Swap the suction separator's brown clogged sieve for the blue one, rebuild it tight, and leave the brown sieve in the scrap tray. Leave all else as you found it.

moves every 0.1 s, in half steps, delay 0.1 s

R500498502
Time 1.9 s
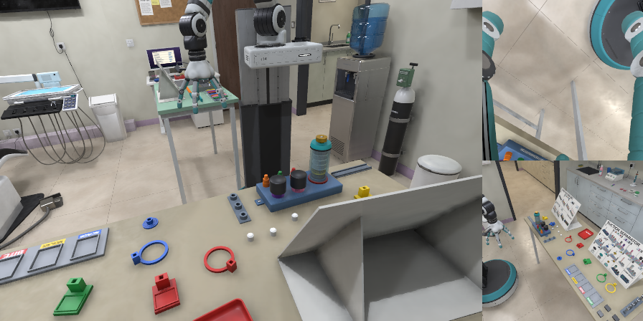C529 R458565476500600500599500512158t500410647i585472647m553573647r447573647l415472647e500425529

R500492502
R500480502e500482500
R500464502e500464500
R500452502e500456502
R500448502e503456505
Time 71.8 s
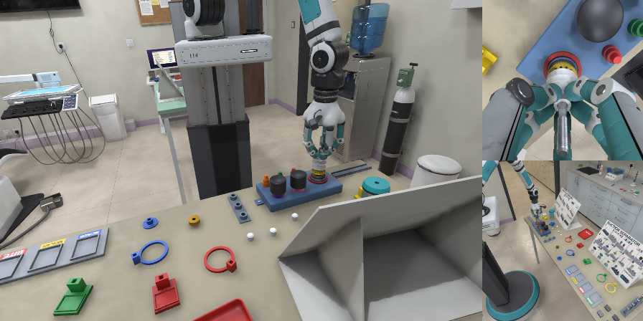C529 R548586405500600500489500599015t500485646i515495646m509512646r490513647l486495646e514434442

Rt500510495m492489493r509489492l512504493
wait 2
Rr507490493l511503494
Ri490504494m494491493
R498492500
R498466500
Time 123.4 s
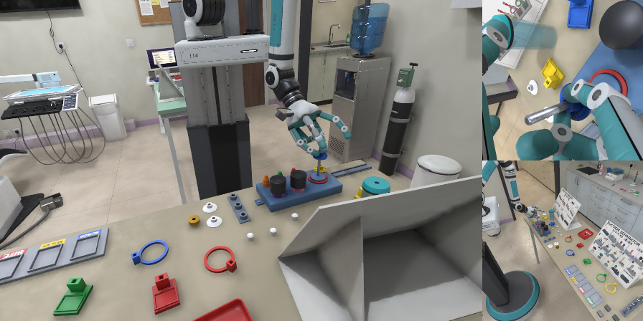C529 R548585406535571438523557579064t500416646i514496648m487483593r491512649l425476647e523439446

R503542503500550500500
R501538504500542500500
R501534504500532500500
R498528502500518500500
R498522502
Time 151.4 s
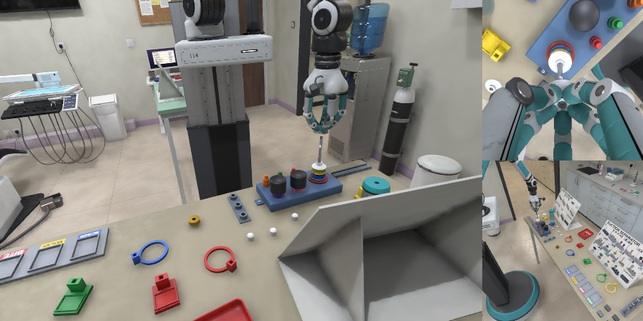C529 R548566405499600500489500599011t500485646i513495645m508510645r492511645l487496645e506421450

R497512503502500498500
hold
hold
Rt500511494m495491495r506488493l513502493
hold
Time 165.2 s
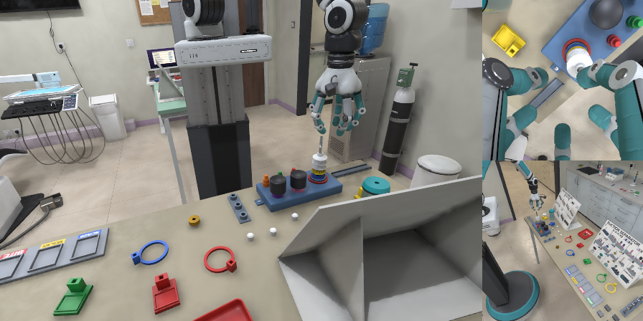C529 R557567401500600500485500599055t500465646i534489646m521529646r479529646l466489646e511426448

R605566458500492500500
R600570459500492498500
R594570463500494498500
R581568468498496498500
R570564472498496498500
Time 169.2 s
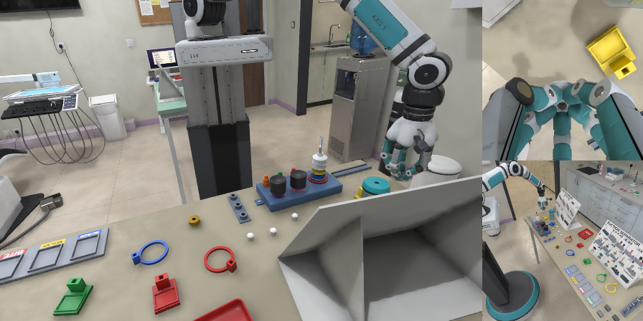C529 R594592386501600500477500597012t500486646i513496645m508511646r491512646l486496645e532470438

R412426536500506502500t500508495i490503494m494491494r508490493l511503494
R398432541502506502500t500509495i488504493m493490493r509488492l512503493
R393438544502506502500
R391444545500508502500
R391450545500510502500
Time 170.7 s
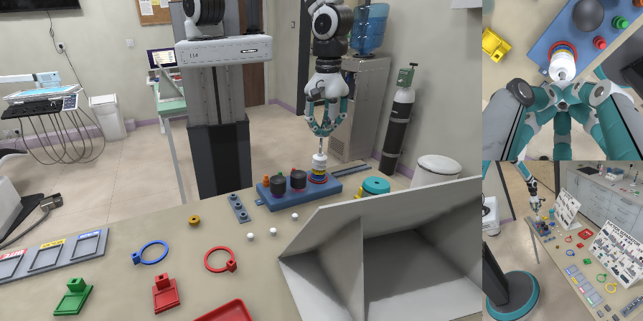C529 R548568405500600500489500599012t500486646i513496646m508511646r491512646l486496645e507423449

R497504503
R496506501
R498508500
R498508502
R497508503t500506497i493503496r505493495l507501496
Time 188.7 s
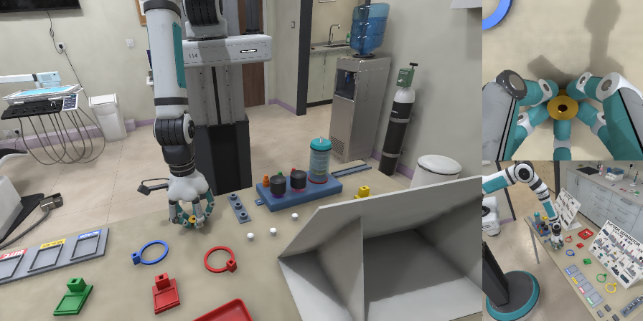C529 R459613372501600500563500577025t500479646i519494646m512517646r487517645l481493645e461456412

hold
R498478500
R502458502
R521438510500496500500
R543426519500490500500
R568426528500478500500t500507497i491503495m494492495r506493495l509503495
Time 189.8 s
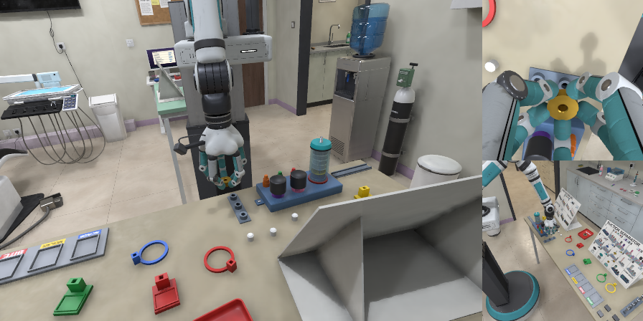C529 R484588381500600500536500593025t500480646i519493645m512516646r488516645l481494645e477433425

R602458543502456500500
R604458543502456498500
R603460541500456498500
R603460541500454498500
R602462543502454498500
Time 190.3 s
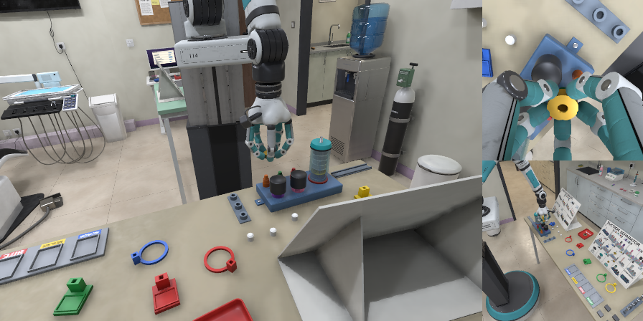C529 R513576392500600500495500600025t500480646i519493645m512516645r488516645l481494645e492425437

R599464541502456500500
R597466538502460500500
R592470537502466498500
R570482530500476498500
R546494521500486498500t500509495i488504494m492491494l512502494
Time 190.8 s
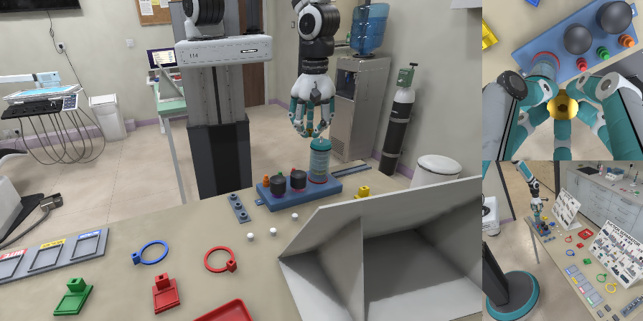C529 R541567402500600500456500590025t500480646i519493645m512516645r488516645l481494645e504421448

R521506510
R505514503
R498510502
hold
R497498503
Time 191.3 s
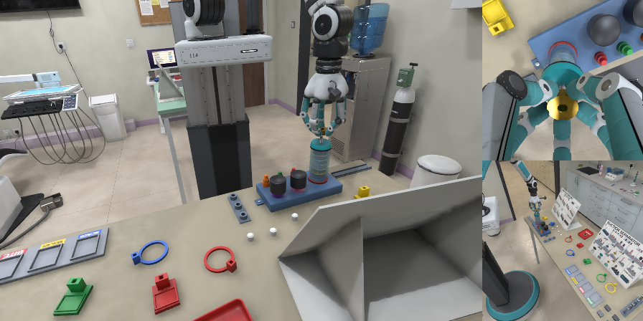C529 R548569405500600500451500587025t500480646i519494645m512517645r488516645l481493645e508423449

hold
hold
R498498500
R498500500
R496504501
R497506503
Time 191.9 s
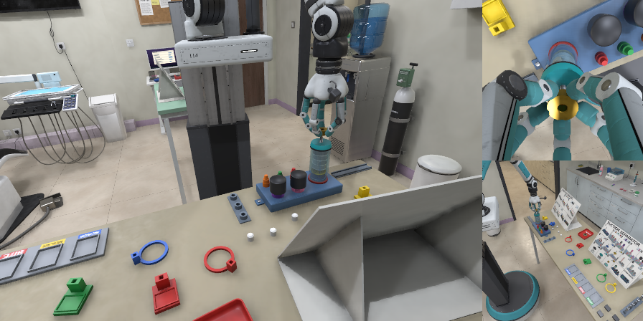C529 R548569405500600500451500587025t500480646i519494645m512517645r488516645l481493645e508423449

R498508502r508491494l511504494
R498508502t500506497i492502496m496494497r505495496l507503496
R498506500
R498504500
R497506503l508502496
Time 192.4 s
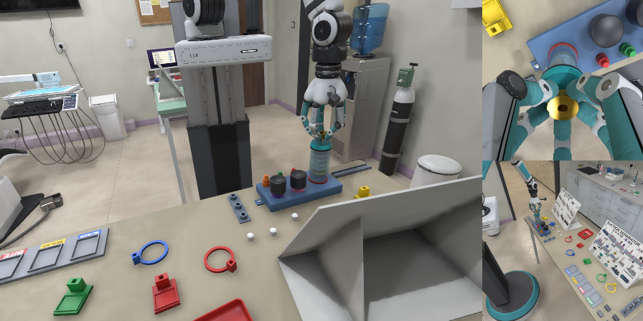C529 R548572405500600500451500587025t500480646i519494645m512517646r488517645l481494645e509425448

R497506503
R498506502
R498506500
R496506501m495493496r506493496
Rt500507497i490502495m494491495r507491495l510502495
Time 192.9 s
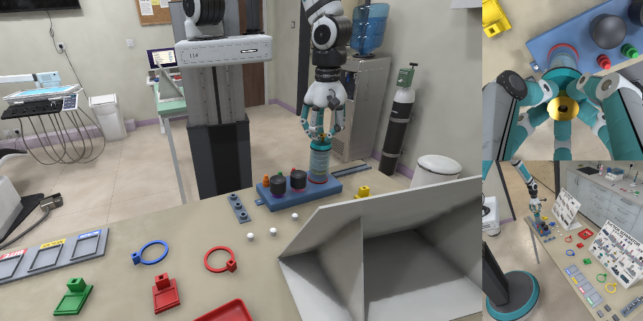C529 R548574405500600500451500587025t500480645i519494645m512517646r488517645l481494645e509426447

R498506500t500508496i489503494m493490494l512502494
R498498500t500509496i488503494m492490494r508490494
hold
hold
Rt500508496
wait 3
R498500502500506500500
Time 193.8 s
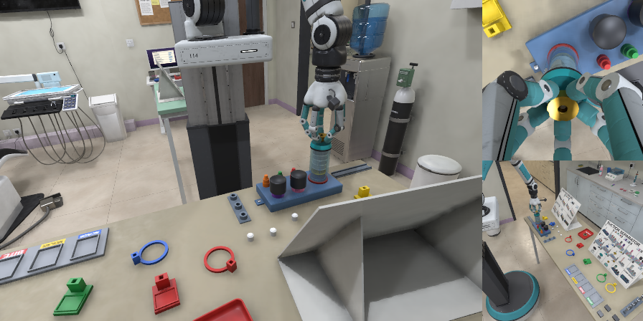C529 R548574405500600500451500587025t500480645i519494645m512517646r488517645l481494645e509426447

R498500502500542500500
R497500503500582500500
R498500502500600500500
R498500502500604500500
R498500502500606500500
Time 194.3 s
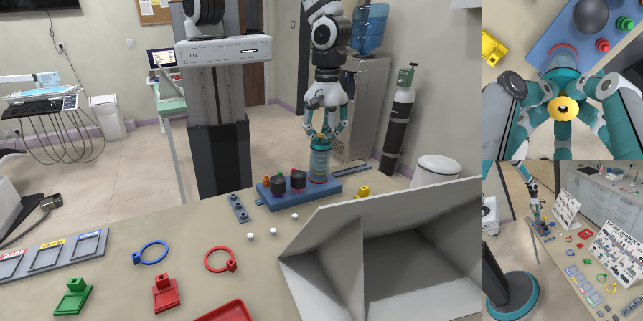C529 R548574405500600500499500600025t500480645i519494645m512517646r488517645l481494645e509426447

R498500502500606500500
R498500502500606500500
R498500502500606500500
R498500502500606500500i489505494r507490495
R498500500500606500500
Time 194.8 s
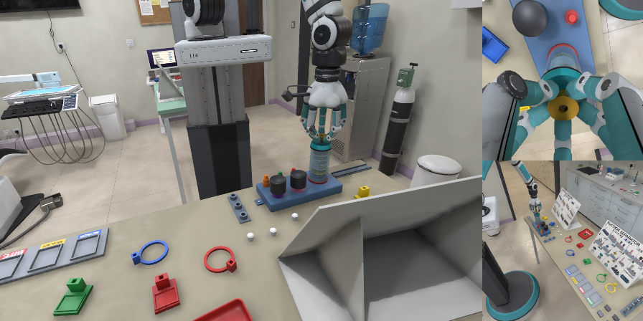C529 R548574405500600500584500555025t500480646i519493645m513516646r488517645l481494645e509426447

R498500500500604500500
R498500502500604500500
R498500502500606500500
R498500500500606500500
R498500500498606500500
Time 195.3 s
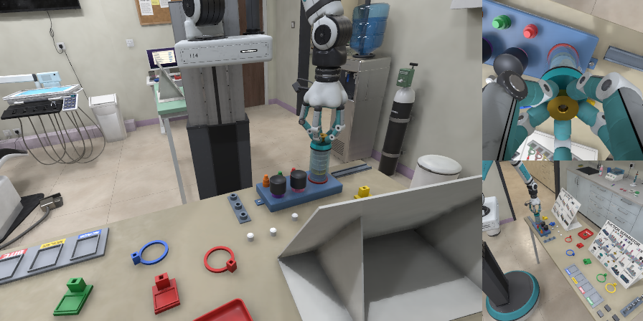C529 R548574405500600500592500460025t500480646i519494645m512516646r488516645l481494645e510426447

R498500500498606500500
R498500500500606498500
R498500500500606498500
R498500500500604500500
R498500500500604500500
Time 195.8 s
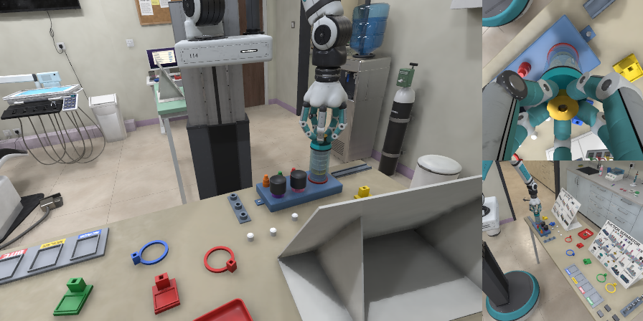C529 R548574405500600500516500401025t500480646i519494645m512516646r488516645l481493645e510426447

R498500500500606500500t500509495m491492494
R498500500500606500500
R498500500500606500500
R498500500500606500500
R498500500498606500500
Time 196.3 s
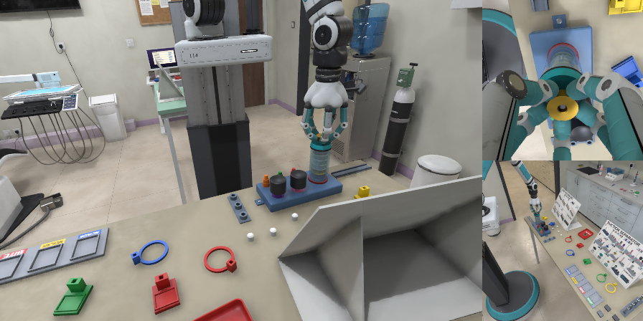C529 R548574405499600501426500432025t500480645i519494645m512517645r488516645l481493645e510426447

R498500500498606500500
R498500500500606498500
R496500501500606498500
R496500501500604500500t500509496i489503494m493491494r508490493
R498500500500578500500
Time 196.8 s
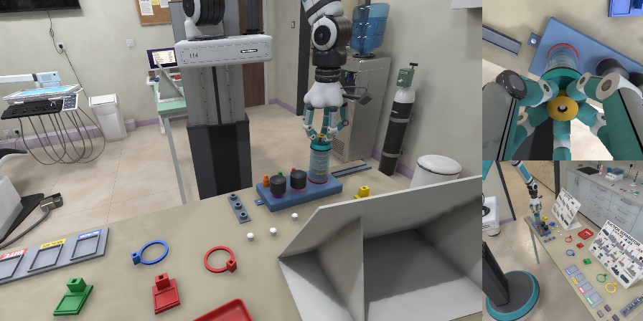C529 R548574405500600500403500525025t500480645i519494645m511517645r487516645l481493645e509426447

R498500502500536500500
hold
hold
R498500500500498500500t500506497i492502496m494493496r506493496l509502496
R496498501500496500500t500502499i498501499m498498499r502498499l503501499
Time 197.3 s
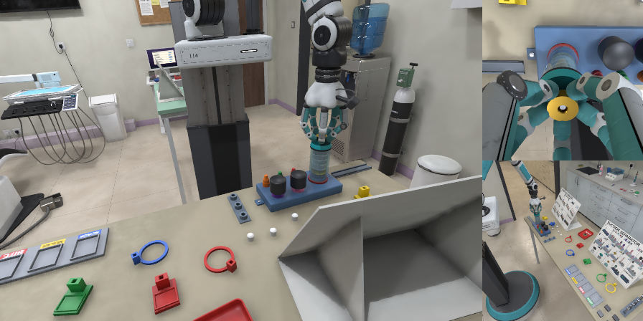C529 R548574405500600501418500557025t500480645i519494645m512517645r488516645l481494645e509426447

Rt500499500i501500500m501500500r500501500l499500500
R498498502500490500500m501500500
R498498502500454500500t500499500i501500500m501501500r500500499
R497498503498416500500t500499500i501499500r500501500l499500500
R496498501500400500500t500498500i501499500m501501500r499501500l498499500
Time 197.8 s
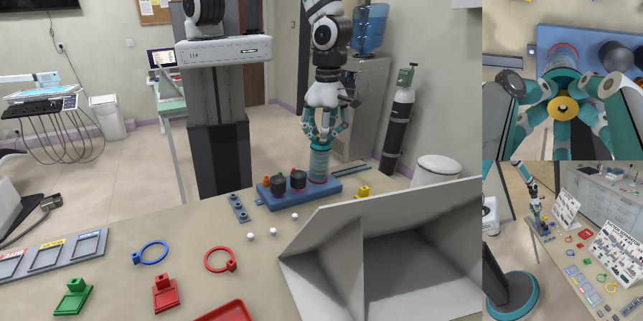C529 R548574405500600501409500542028t500478646i521494646m513518646r486518646l479493645e509426447

R498498502500398500500r499501500
R498498502500398498500r500501500
R498498502500398498500t500499500i501499500m501501500
R496498501500398500500t500498500i502499500m501501500r500501500l499500500
R496498501500398500500t500498501i503499501m501502500r499502501l498500501
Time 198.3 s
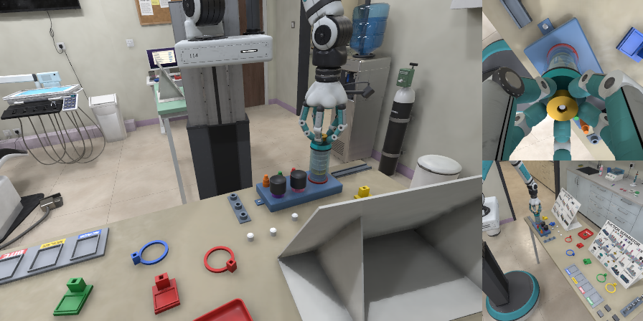C529 R548574405500600500414500450032t500476646i522493646m514519646r486519645l478492645e509426447

R498498502500398500500t500498501
R498498502500398500500
R498498502500398500500l499500501
R496498501500398500500m501500500
R496498501500398500500
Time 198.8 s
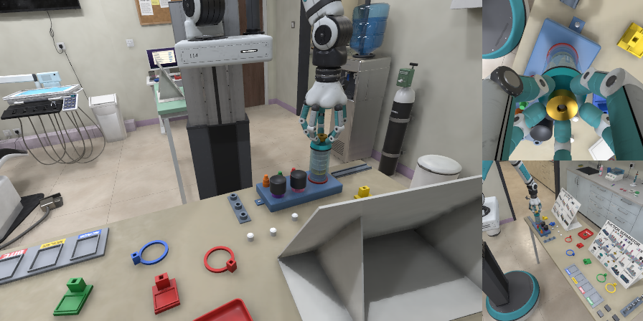C529 R548574405500600500493500400036t500474647i524492646m515521646r485521646l476492646e510426447

R498498502500398500500
R498498502500398500500
R498498502500398500500
R498498500500398500500
R498498500500398500500
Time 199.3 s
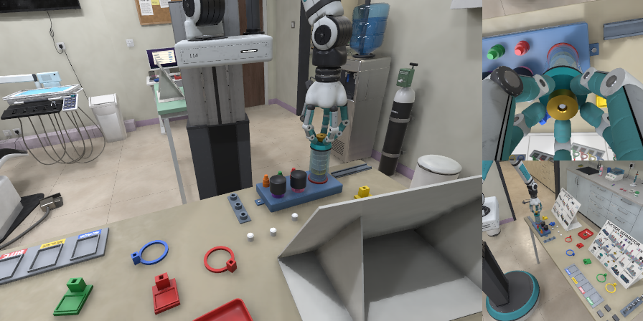C529 R548574405500600500579500438036t500474647i525492646m516521646r485521646l475492647e510426447

R497498503500398500500
R497498503500398500500
R498496502500398500500
R498498502500398500500
R498498502500398500500
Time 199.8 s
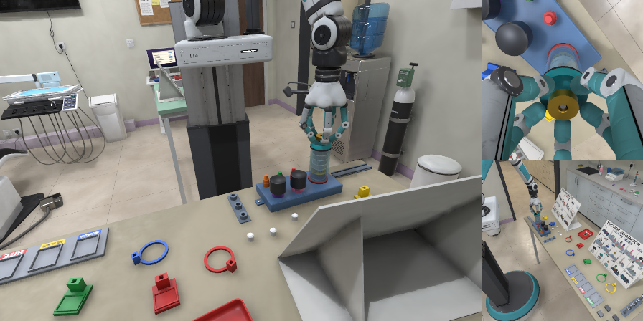C529 R548574405500600500595500531036t500474647i525492646m516521646r485521646l475492647e509426447

R496498501500398500500
R496498501500398498500
R498498502500398498500
R498498502500398500500
R498498500500422500500
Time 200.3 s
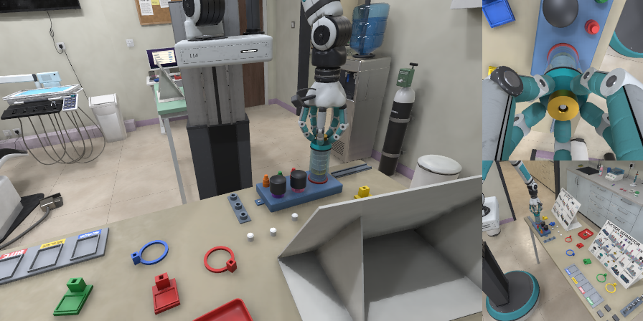C529 R548574405501600500528500596036t500474647i525492646m516521646r485521646l475492647e509426447

R496498501500464500500
hold
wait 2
R498498502
Rt500502500i499500500m499500500r501499500l502500500
R498498502500498500500t500505500i496501500m497497500r503497500l505501500
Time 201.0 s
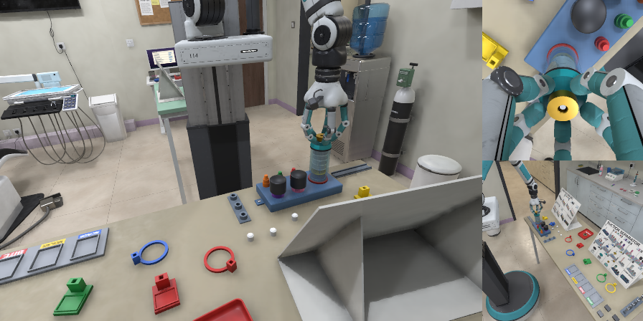C529 R548574405500600501493499600036t500474647i525492646m516521646r485521646l475492647e509426447

Rt500505500r503496500
Ri496501500m498497500l504501500
Rt500502499i497501499m499498499r501498499l503501498
Rt500506497i492503496m496494497r504493496l508503496
R496498501500510498500t500509495i487504493m493490494r508489493l513504493
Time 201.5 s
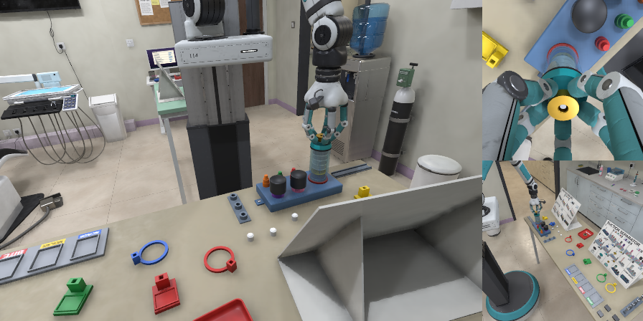C529 R548574405500600501492499600028t500479647i521493647m513518646r487518646l480493646e509426447

R496496501500546498500t500510495i486504493m492489494r508488493l513505493
R498496502498584500500i487504493m492490494l513504493
R498496502500600500500
R498496502500604500500r508489493
R498496500500604500500
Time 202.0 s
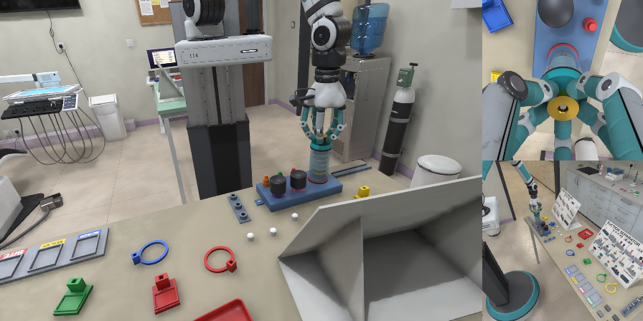C529 R548574405501600500553500585025t500480646i520493646m512516645r488517646l481494646e509426447

R498496500500604500500
R498496502500604500500
R498496502500604500500
R498496502500604500500
R498496502500604500500
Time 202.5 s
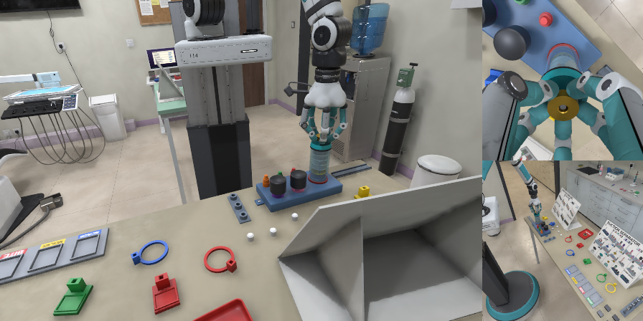C529 R548574405500600500600500502025t500480646i520493646m512516645r488517646l481494646e510426447

R498496502500604500500
R498496500500604500500
R498496500500604500500
R498496500500604500500
R498496500500604500500
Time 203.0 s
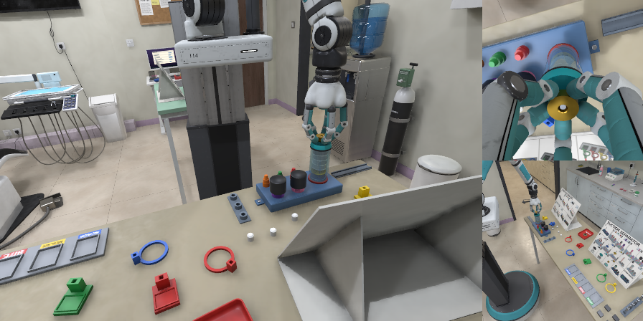C529 R548574405499600500557500418025t500480646i520493646m512516645r488517646l481494646e510426447

R498496500498604500500
R498496500498604500500
R498496500500604498500
R498496500500604498500m491492494r507489493l513503493
R498496500500604500500
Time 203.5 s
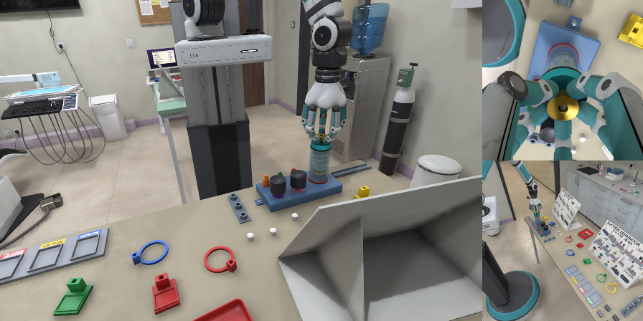C529 R548574405500600500462500407025t500480646i520493646m512516645r488517646l481494646e510427447

R498496500500602500500
R498496500500604500500
R498496500498604500500
R498496500498604500500
R498496500500604500500
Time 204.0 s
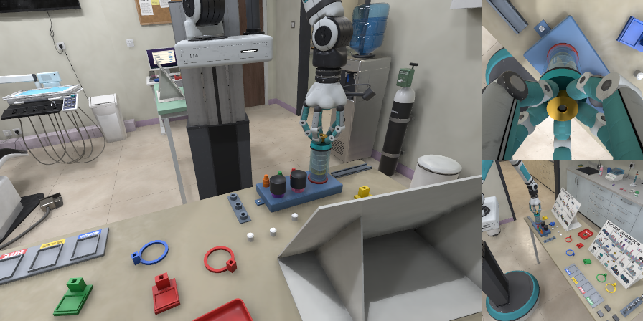C529 R548574405499600500402499480025t500480646i519494646m511517645r488516646l481493646e510427447

R498496500500604500500
R498496500500600500500m493491494l513505493
R498496500498568500500
R496496501498526500500
hold
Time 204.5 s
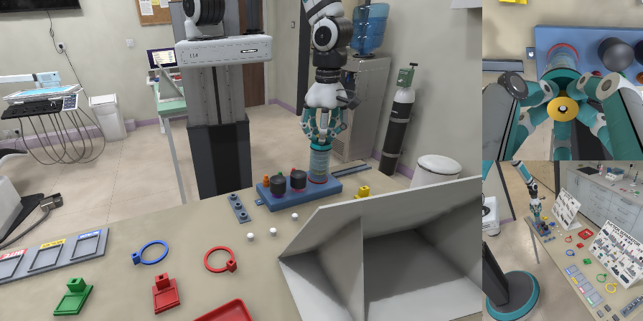C529 R548574405500600500418499557025t500480646i519494645m511517645r488517646l481494646e510427447

R496496501500500498500
hold
hold
R498496500500496500500t500508496i489502495m494492495r508490494l511503495
Rt500503499i495501498m498496498r503496498l505501498
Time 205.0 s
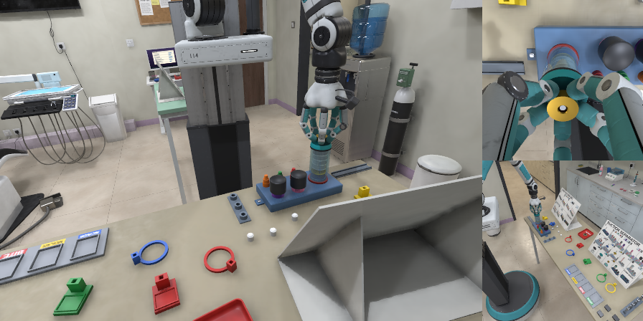C529 R548574405500600500418500557025t500480646i519494645m511517645r488517646l481494646e509426447

R498496500500496500500t500499500i501500500m501500500r499500500l499500500
R498496500500488500500
R497496503500454500500t500499500m500501500r500500499
R497498503498416500500t500499500i501499500r500500499l500500499
R497498503500400500500t500498500i502499500m501502500r500502500l498500500
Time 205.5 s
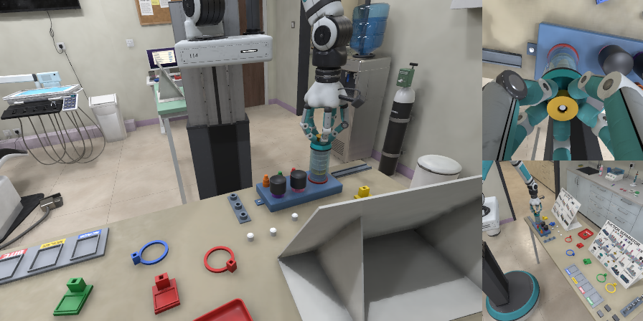C529 R548574405500600501406500535028t500479646i521494646m512519646r486518646l479493647e509426447

R497498503500398500500t500497500m502502500r499503500l498500500
R496498501500398500500m502501500l498500500
R498498502500398500500m500500499r500501500
R498498502500398500500t500499500i502499500m501500500l498499500
R498498502500398500500t500499500r500501500
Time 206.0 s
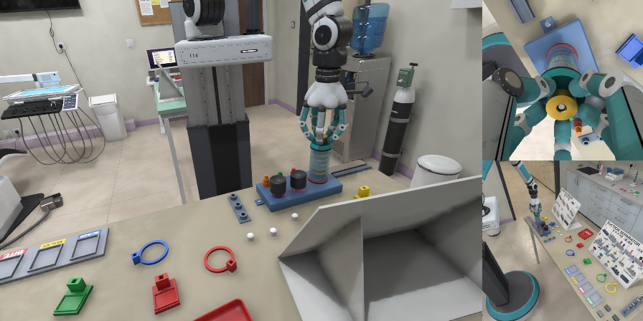C529 R548574405500600500419500442033t500475646i523493646m514520645r485520646l477493646e510426447

R497498503500398500500t500498500m502501501
R497498503500398500500i501499501r499501501
R498498500500398500500i501500501m501501501l499500500
R498498500500398500500
R498498502500398500500
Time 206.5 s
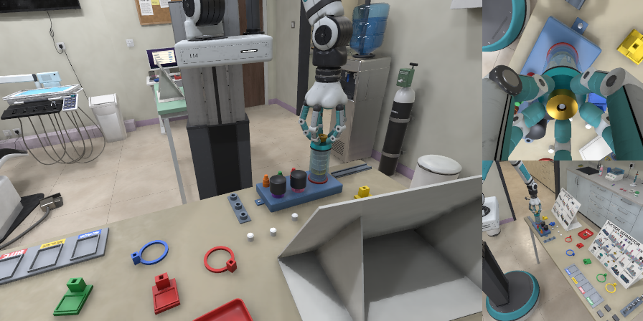C529 R548574405499600500503500400037t500473646i525492647m515521646r484522647l475492646e510426447

R497498503500398500500
R497498503500398500500
R498498500500398500500
R498498500500398500500
R498498502500398500500
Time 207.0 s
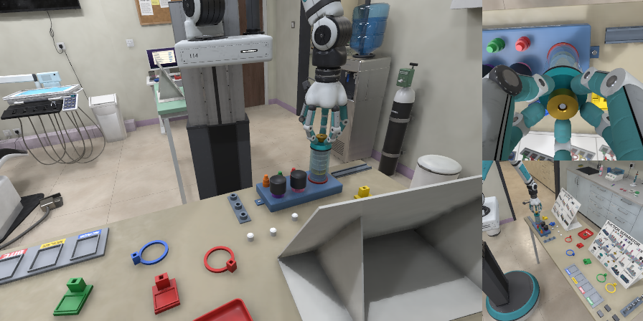C529 R548574405500600499584500446037t500473646i525492647m516521647r484522647l475492646e510426447

R498498502500398500500
R498498502500398500500
R497498503500398500500
R496498501500398500500
R498498500500398500500
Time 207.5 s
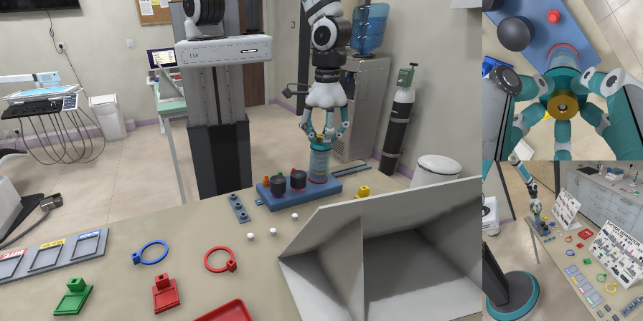C529 R548574405500600500592500540037t500473646i525492647m516521647r484522647l475492646e510426447

R498498502500398500500
R498498502500398500500
R497498503500398500500
R496498501500398500500
R496496501500422498500
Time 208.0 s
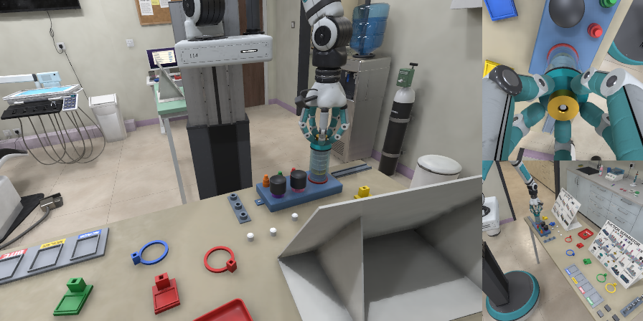C529 R548574405500600500519500598037t500473646i525492647m516521647r484522647l475492646e510426447

R498496502500462498500
R498498502
hold
hold
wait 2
R495498503
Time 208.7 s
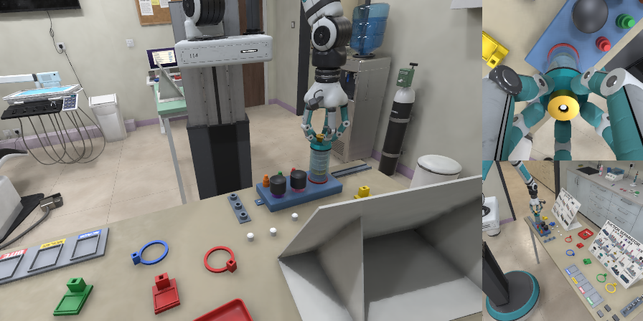C529 R548574405500600500493500600037t500473646i525492647m516521647r484522647l475492646e509426447

hold
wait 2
R498498500t500503500i496501500m498497500r502497500l503501500
R498498500500498500500t500504500i495501500m497496500r503495500l504501500
Rt500504500i495501500m497496500r503495500l504501500
R497496503500500500500t500501500i498501499m499499499r501498499l501500500
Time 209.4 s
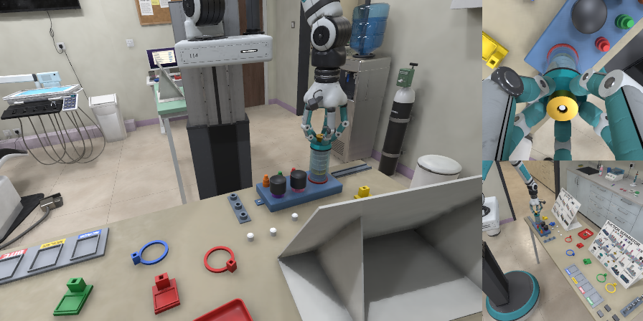C529 R548574405500600500492500600032t500476646i523493647m514519647r486520647l477492646e509426447

R497496503500502500500t500503499i494502497m496495497r504495497l506502498
R498498502500510500500t500507497i489504494m493491494r507491494l511504495
R498498500500546500500t500508496i488504493m492490494r508489493l513504493
R498498500500584500500l511504494
R498498500500600500500t500505497i490504495m494492495r506491495l509503495
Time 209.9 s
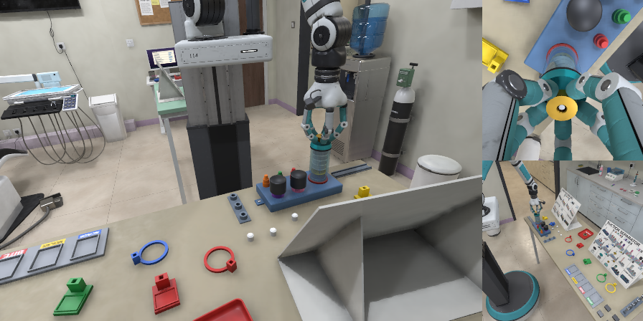C529 R548574405500600500508499600025t500480645i519493646m512516645r488517646l480493646e509426447

R498496500498604500500t500506497i488505494m493490494r507489494l511504494
R498496500498604500500t500507496i487505493m491489493r507487492l513504493
R498496500500604500500
R496496501500604500500t500507497i487506493r507487493
R496496501500604500500
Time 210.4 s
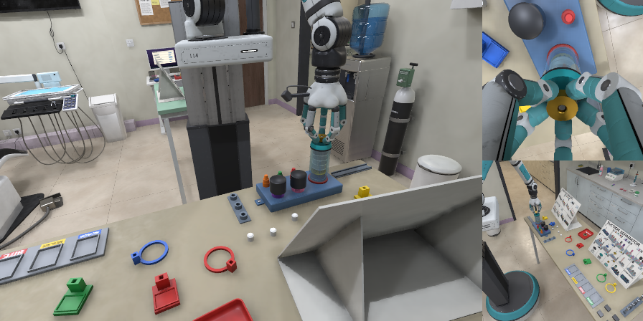C529 R548574405500600500587500550024t500480645i519493645m512516645r489517646l480493646e510426447

R496496501500604500500
R496496501500604500500
R496498501498604500500
R496498501498604500500
R496496501500604500500
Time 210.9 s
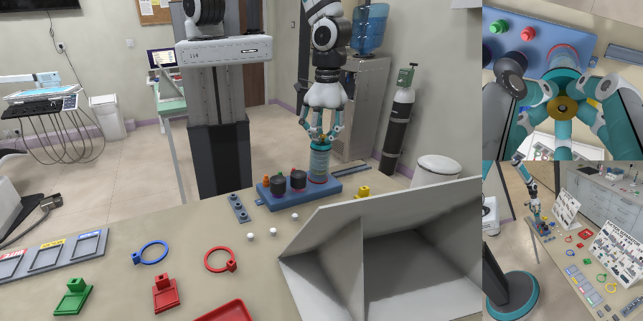C529 R548574405500600500589500455024t500480645i519494646m512516645r489517646l480493645e510426447

R496496501500604500500
R496498501500604500500
R496498501500604500500
R494496501500604500500
R494496501500604500500
